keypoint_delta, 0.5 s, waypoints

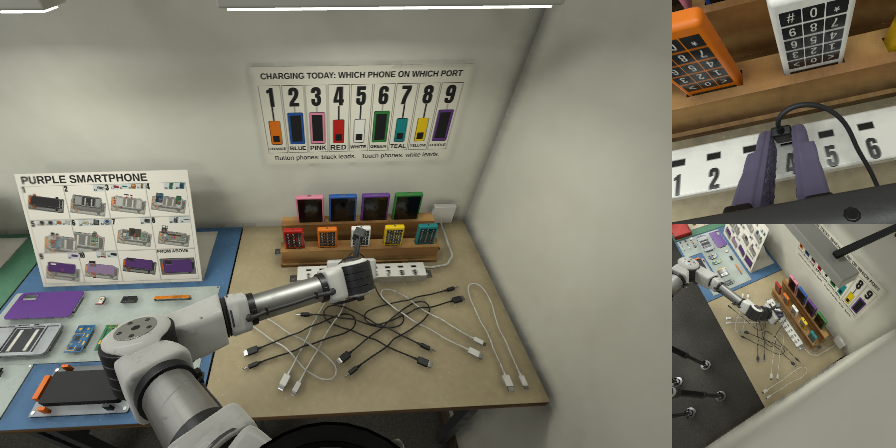R 33 663 534, -2 71 71, 100 -2 5, 15. Base. Head -3 44. Camera 723, 0 69 72, 100 0 0

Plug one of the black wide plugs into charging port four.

R499511499514500502486500501 B500500500
